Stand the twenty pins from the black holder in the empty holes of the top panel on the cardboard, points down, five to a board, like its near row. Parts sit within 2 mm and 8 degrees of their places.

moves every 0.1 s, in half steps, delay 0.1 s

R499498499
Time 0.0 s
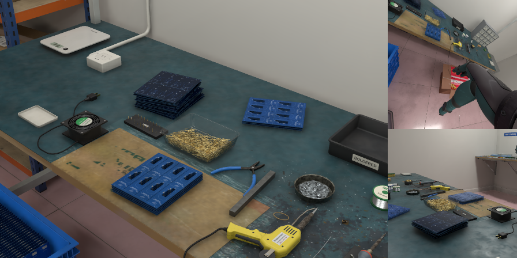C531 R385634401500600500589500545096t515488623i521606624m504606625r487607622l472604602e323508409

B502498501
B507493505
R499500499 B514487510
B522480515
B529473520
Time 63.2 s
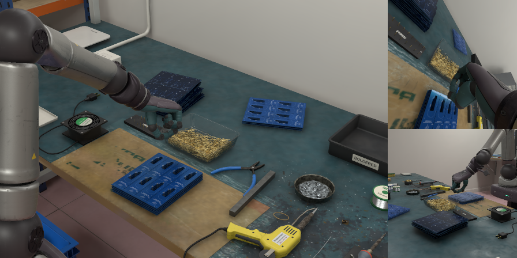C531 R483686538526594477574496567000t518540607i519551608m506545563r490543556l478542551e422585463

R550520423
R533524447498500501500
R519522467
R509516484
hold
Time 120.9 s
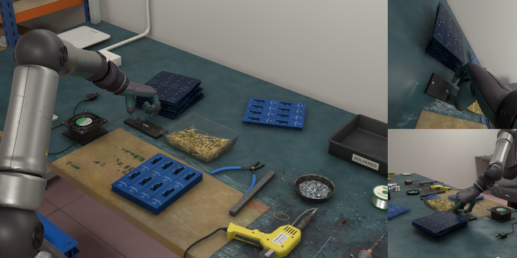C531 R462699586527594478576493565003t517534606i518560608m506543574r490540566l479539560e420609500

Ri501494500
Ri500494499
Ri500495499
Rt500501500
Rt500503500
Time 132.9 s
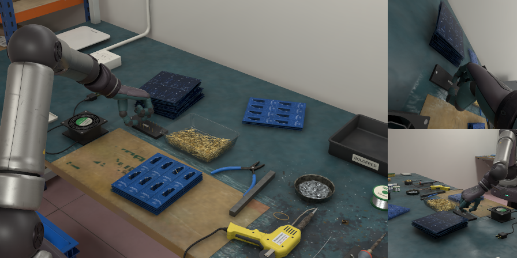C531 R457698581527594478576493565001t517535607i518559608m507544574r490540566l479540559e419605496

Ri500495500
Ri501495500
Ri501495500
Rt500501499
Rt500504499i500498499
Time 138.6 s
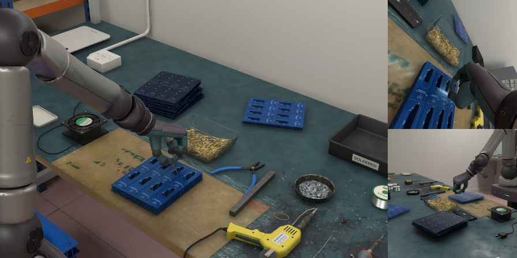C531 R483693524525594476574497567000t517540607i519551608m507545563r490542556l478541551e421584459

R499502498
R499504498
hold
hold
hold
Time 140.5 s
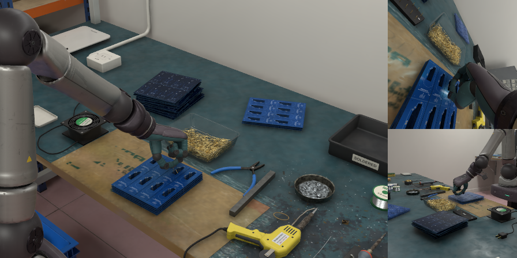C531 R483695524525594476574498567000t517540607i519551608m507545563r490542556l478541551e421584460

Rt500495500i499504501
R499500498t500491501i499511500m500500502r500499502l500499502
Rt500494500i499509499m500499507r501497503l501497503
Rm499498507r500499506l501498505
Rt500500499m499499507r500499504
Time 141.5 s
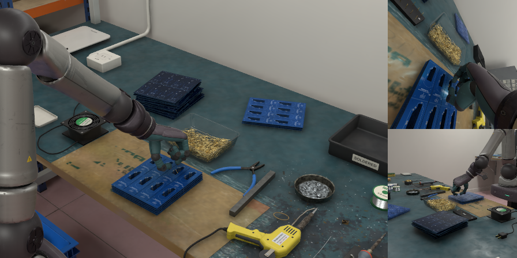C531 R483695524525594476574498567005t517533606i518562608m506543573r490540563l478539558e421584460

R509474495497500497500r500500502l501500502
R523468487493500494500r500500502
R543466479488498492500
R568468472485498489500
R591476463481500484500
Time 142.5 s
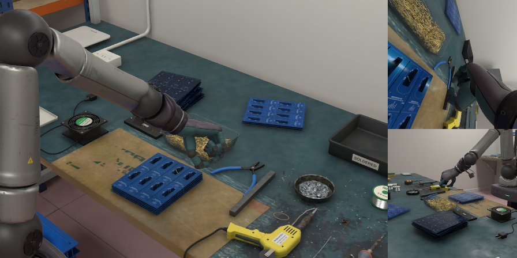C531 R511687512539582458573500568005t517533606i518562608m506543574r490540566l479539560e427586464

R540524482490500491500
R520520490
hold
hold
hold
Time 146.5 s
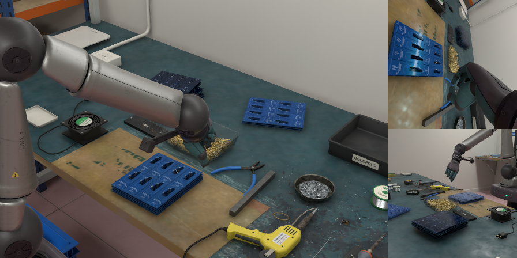C531 R499678510534593513465500593000t517536606i519557608m506543574r490540566l478539559e428582445

R462490530494456511500
R461492532494456511500
R459496533494456511500
R458498535494458511500
R456500536493458509500
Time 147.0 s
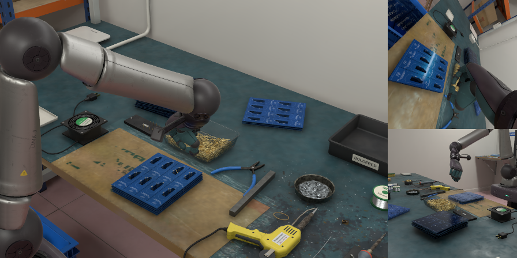C531 R490676517521596517436500577000t517536606i519557608m506543574r490540566l478539559e433584450

R458500535493456509500
R457504534490456508500
R459506533490456508500
R459508533490458506500
R461508532490458506500
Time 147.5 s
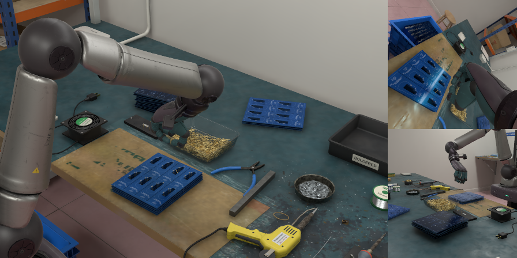C531 R480678525510598515415500552000t517536606i519557608m506543574r490540566l478539559e439587457

R461510532493456505500
R463512531497456503500
R464516529498456501500
R465518526500456500500
R469518525500456500500
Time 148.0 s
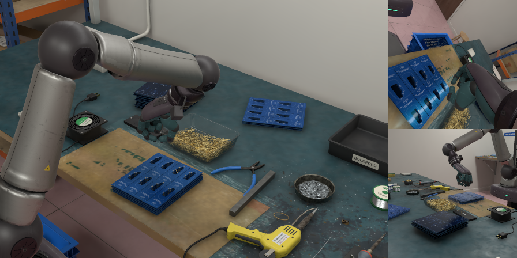C531 R472681532503599513402500521000t517536606i519557608m506543574r490540566l478539559e444591465

R470518522500458500500e522522530
R476518520500458500500
R479520517500458500500
R482520515500456500500
R482522514500456500500
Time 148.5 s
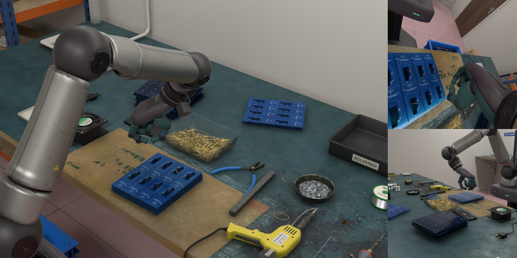C531 R466685537499599514401500489000t517536606i519557608m506543574r490540566l478539559e448596472

R485520510500456500500e498524546
R487520509500458500500e489524549
R490522508500458500500e483524551
R491522505500458500500e483524550
R493522503500456500500e481524546
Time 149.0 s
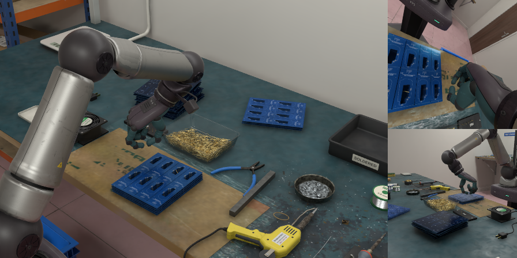C531 R464690539494599512410500457000t517536606i519557608m506543574r490540566l478539559e446601482

R496518501500456500500e479522545
R498518501500456500500e476522544
R498516501500458500500e475520540
R500512500500468500500e481516529
R500506500
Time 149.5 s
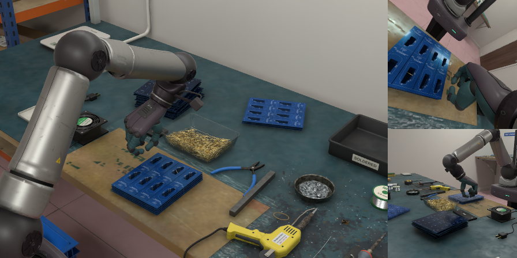C531 R463694540490599510427500431000t517536606i519557608m506543574r490540566l478539559e441606490

hold
hold
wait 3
R500512496e493506509
R502524493e488510518
R502530493e484514521
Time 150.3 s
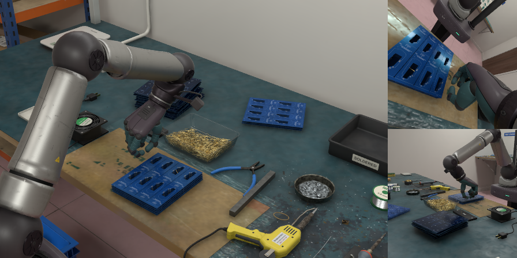C531 R463696539490599510429500430000t517536606i519557608m506543574r490540566l478539559e440607492

R500524496e486512518
R502514495e489510515
Re489506511
hold
hold
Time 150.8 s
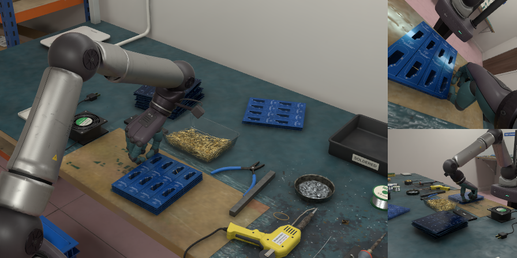C531 R463700539490599510429500430000t517536606i519557608m506543574r490540566l478539559e437608495

hold
hold
hold
hold
hold
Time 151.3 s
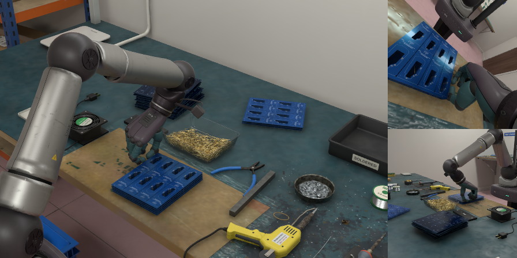C531 R463700539490599510429500430000t517536606i519557608m506543574r490540566l478539559e437608495

hold
R501500497
hold
R503500497
R503498497
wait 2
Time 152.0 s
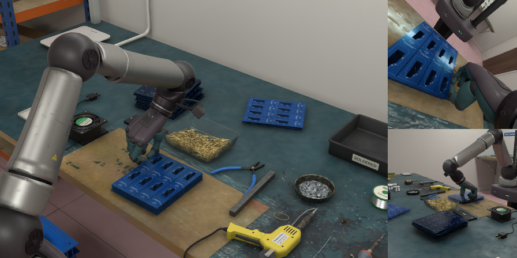C531 R464700539490599510429500429000t517537606i519557608m506543574r490540566l478539559e437608495

hold
hold
hold
hold
hold
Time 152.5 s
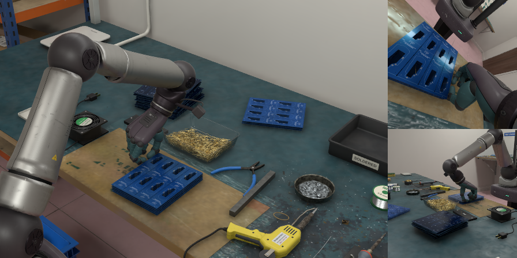C531 R464700539490599510429500430000t517536606i519557608m506543574r490540566l478539559e437608495

hold
hold
hold
hold
R501496497t500499500i499502500
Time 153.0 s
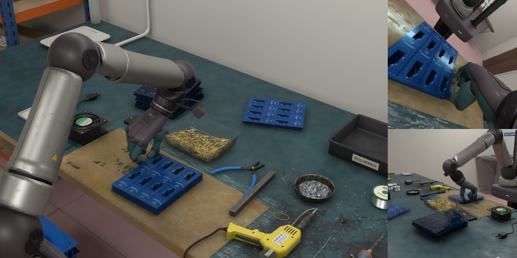C531 R464700539490599510429500429000t517536606i519557608m506543574r490540566l478539559e437608495

R497488499t500497500i499504500
R493472503
R487448511
R484424519
R483410522
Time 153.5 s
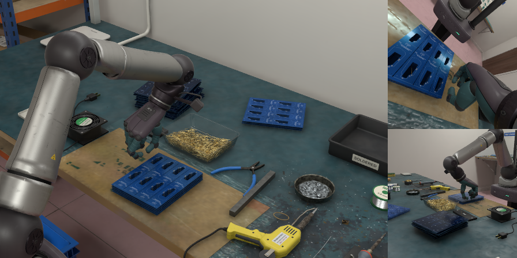C531 R462690541490599510429500429003t517534606i518561608m506543574r490540566l478539559e436606494

R483406522
R484406521
R486412520
R491438514
R494468507
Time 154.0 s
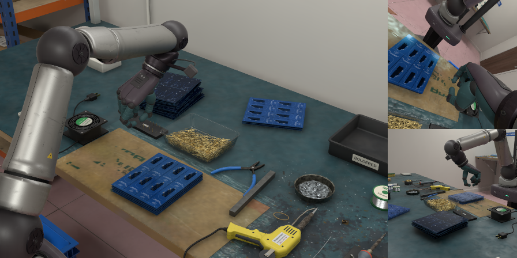C531 R459673545490599510429500429003t517534606i518561608m506543574r490540566l478539559e433604491

hold
R499498498
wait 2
R499500498
R497504503504504500500
R492508514508508503500
R488514524512514504500e511500496
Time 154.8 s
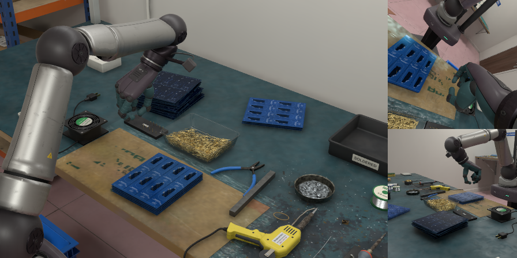C531 R458673548490599512427501432003t517534606i518561608m506543574r490540566l478539559e433604491

R485518534516518507500e517500494
R480520542519524510500e520498490
R475518552522532513500e520498490
R471516563525540516500e521498488
R469512574527548520500e522496485
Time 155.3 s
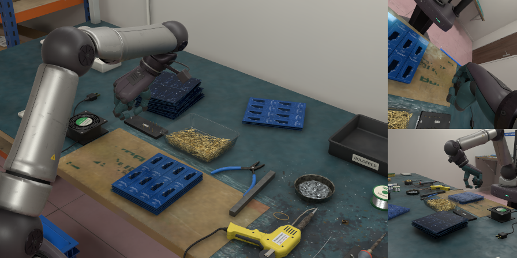C531 R452678560486595530414503450003t517534606i518561608m506543574r490540566l478539559e437603490

R468504583528554523500e526496484
R468494589526562529500e530496482
R470484595522570534500e530496478
R477472597520578541500e531496475
R488462597515586550500e533496474
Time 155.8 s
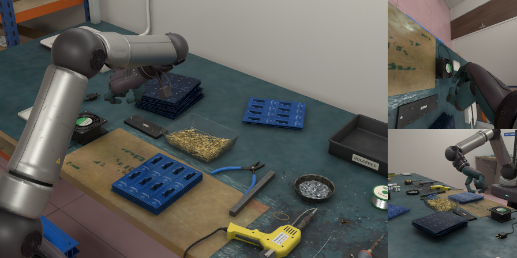C531 R446676579485585550401488491003t517534606i518561608m506543574r490540566l478539559e443603486

R502454594511590556500e533496470
R515450589505594562500e533494470
R528450577497598570500e535494467
R540454564492600578500e534494466
R550462547486598585500e532496462
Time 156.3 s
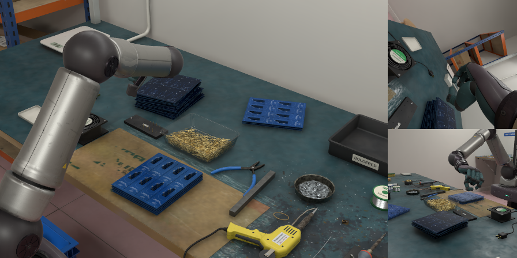C531 R450665600486578561442444559003t517534606i518561608m506543574r490540566l478539559e450602479

R556476530479598590500e532496462
R556492513473594592500e530496461
R549508494469590591500e528494461
R542524482465584582500e522496468
R539540479461576560500e509496484
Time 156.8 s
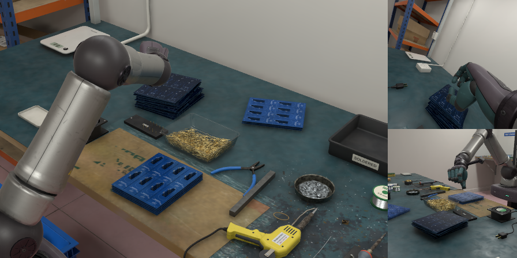C531 R460665601475578557524447582003t517534606i518561608m506543574r490540566l478539559e456600471

R540556482455564528500e490498508
R538568487451554502500e470500533
R532574488447542484500e454502552
R525568486449534473500e440504562
R517554483452528469500e434504562
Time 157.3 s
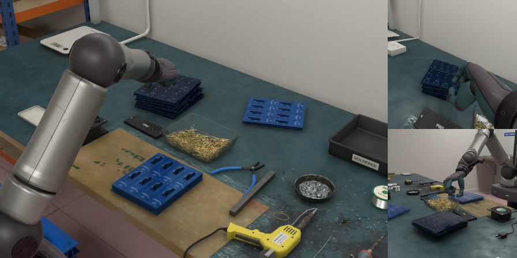C531 R468680598490593534560478577003t517534606i518561608m506543574r490540566l478539559e450601477

R509540479454524470500e432504556
R504524477458522473500e431504550
R497510475462520474500e432504546
R492500473465518475500e435504538
R487492473468516478500e439506532
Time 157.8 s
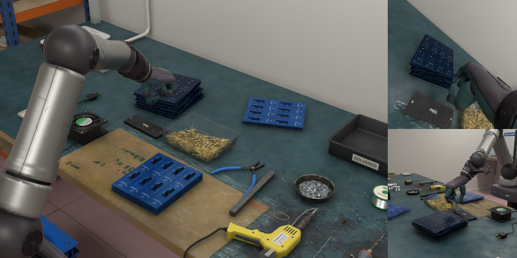C531 R470686592513599504569488572003t517534606i518561608m506543574r490540566l478539559e436601488

R484488474471514481500e444506526
R482484477476512483500e448506522
R481482477480512486500e453504518
R482480481483510489500e460504513
R483482483486508491500e466504511
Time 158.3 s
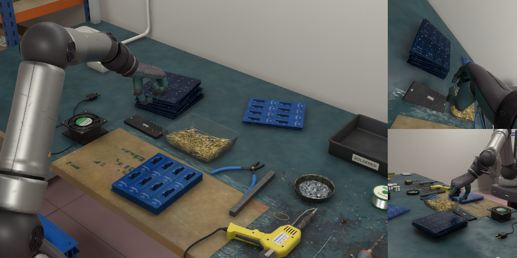C531 R466683586524596484574493567003t517534606i518561608m506543574r490540566l478539559e425602492

R486484486490506491500e473504508
R489488489493504494500e481502507
R493492492
R498494494497502499500
R499498496
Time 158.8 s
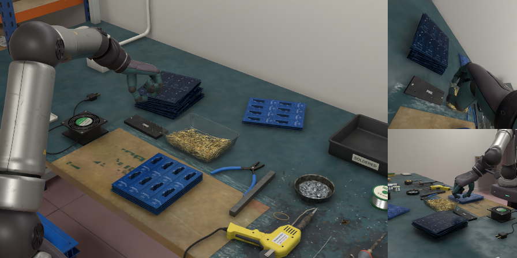C531 R464681584527594479576493565003t517534606i518561608m506543574r490540566l478539559e421602493

hold
hold
hold
R499508498
R499520498
R499540498
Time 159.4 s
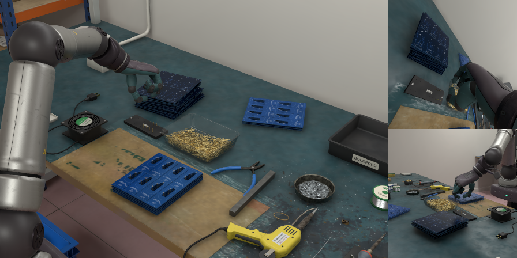C531 R464682584527594478576493564003t517534606i518561608m506543574r490540566l478539559e421602493

R501554497
R501562497
R501558497
R501544497
R499532498
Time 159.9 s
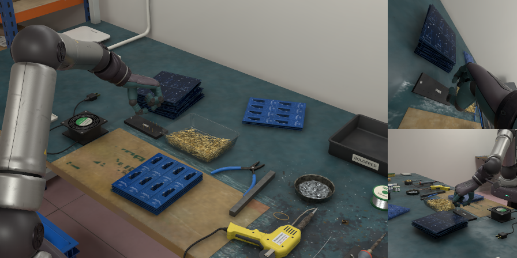C531 R464694584527594478576493564003t517534606i518561608m506543574r490540566l478539559e420606497

R499522498
R499518498
hold
R501504497
hold
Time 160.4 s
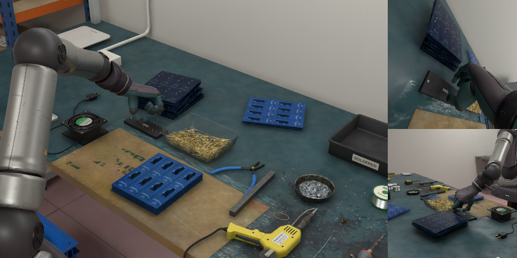C531 R464698585527594478576493564003t517534606i518561608m506543574r490540566l478539559e420607499

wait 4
Rt500505500i500495500
hold
Ri501495500
Ri501495499
Ri501495499
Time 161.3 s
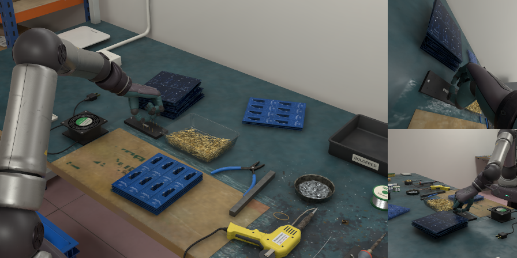C531 R464698584527594478576493564000t517538606i519556608m506543574r490540566l478539559e420607499

Rt500496500i500499500
Rt501504497i501495497m500500499r500500499l501500499
Rt502512493i502488493m500500497r500500497l501500498
Rt503520487i504482487l501500497
Rt503518488m500500497r500500497
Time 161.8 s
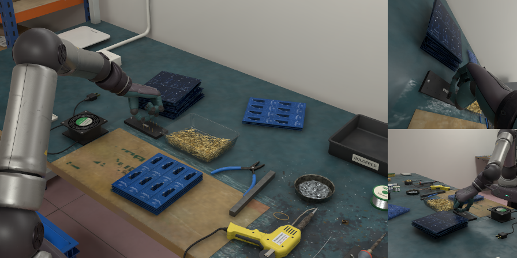C531 R464698584527594478576493564000t518540605i520550606m506543572r490540564l479539558e420607499

Rt502514491i502488491m500500497r500500497l501500498
Rt502510494i502492494m500500497r500500497l500500498
Rt501505497i501496497m500500497r500500497l500500498
Rt500500499i500500501m500500497r500500497l500500498
Rt500499500i500501501m500500499r500500499
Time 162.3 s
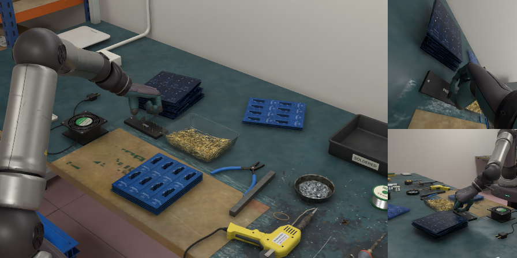C531 R464698584527594478576493564000t518539605i520550606m506544567r490540559l479540554e420607499

Rt500496500i499506501m500500503r500500502l500500502
Rt500494501i499510501m500500506r500500504
Rt500494501i499510501m500500506r500499504l500499505
Rm500500505r500500502
Ri499502500r500500502l500500503
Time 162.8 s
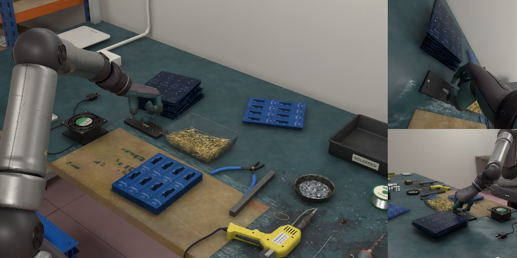C531 R464698584527594478576493564004t517533606i519561608m506543573r490539563l479539557e420607499

Rm500500501
Rr500500502
R499496496r500501501
R496492495t500501500r500501501
R495490493
hold
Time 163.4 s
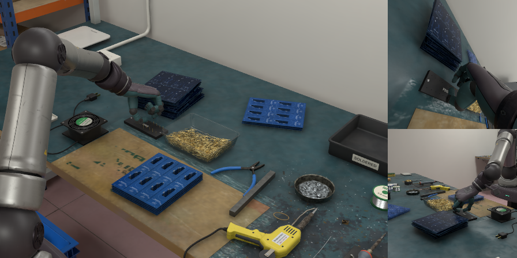C531 R464698584527594478576493564005t518533606i518562608m506543574r490540566l478539559e420607498

hold
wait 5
R502502499
R504506500
hold
hold
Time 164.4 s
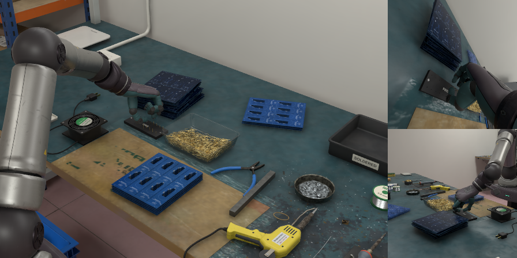C531 R464698584527594478576493564005t518533606i518562608m506543574r490540566l478539559e420607499

hold
hold
R499498498
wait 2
Rt500504500i501495500
hold
Ri501495500
Rt500502500i500495500
Ri500495500
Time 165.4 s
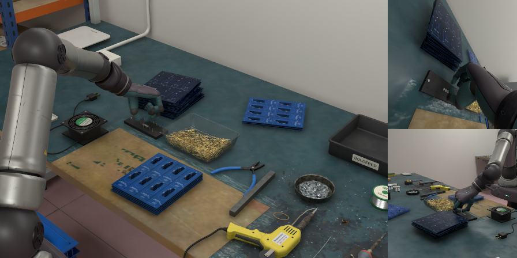C531 R464698584527594478576493564000t518537606i519556608m506543574r490540566l478539559e420607499

Rt500497500i500500499
Rt500504497i501495496m500500499r500500499l501500499
Rt500503500i500498500m500501500r499500500l501500500
Ri500498501
Rt500503501m500500501r500500501l500500501
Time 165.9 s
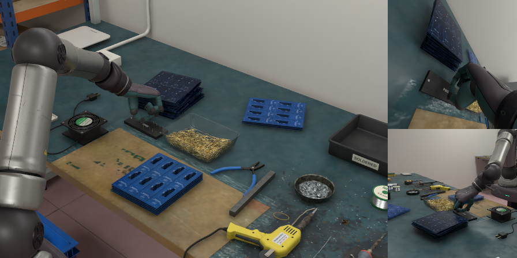C531 R464698584527594478576493564000t518539606i519552607m507544574r490540565l479539559e420607499

Rt500504500
Rt501506496i501494496m500500499r500500499l500500499
Rt501502498i501496498m500500497r500500497l501500497
Ri501497499m500500497
Rt500501499i500498499m500500497r500500497l500500497
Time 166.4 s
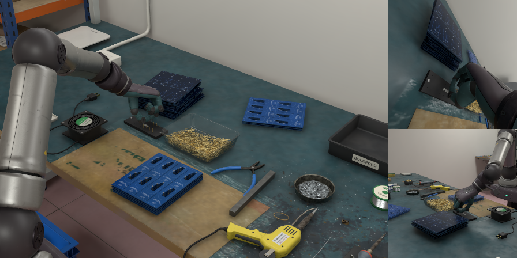C531 R464698584527594478576493564000t518540606i519551607m507544572r490540564l479539558e420607499

Rm500500497r500500497
Ri500499499m500500497r500501498l500501498
hold
hold
hold
